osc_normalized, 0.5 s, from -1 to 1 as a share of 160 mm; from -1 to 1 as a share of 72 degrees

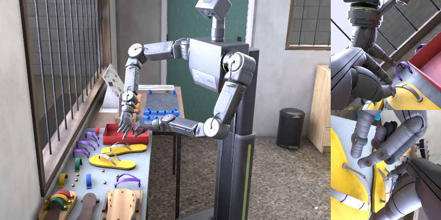R 491 -195 97, 53 -7 -85, 14 99 0, 56, tips 13 -7 104, 13 86 105, 5 37 63, -8 34 55, -18 33 50. L 421 -182 90, 50 -36 -79, -63 47 -62, 0, tips 12 -31 105, 13 -47 105, 5 -37 62, -8 -34 55, -18 -33 50. Base. Camera 1231 1521 894, -47 -81 -34, -87 50 1

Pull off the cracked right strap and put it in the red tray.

[-0.003, 0.022, -0.145, 0.001, 0.000, 0.007, -0.38, 0.000, 0.000, 0.000, 0.000, 0.000, 0.000, 0.000, 0.000, 0.000, 0.000, 0.000, 0.000, 0.000, 0.000, 0.000, 0.000, 0.018, -0.137, 0.000, 0.000, 0.000, 1.00, 0.000, 0.000, 0.000, 0.000, 0.000, 0.000, 0.000, 0.000, 0.000, 0.000, 0.000, 0.000, 0.000, 0.000, 0.000, 0.000, 0.000, 0.000]
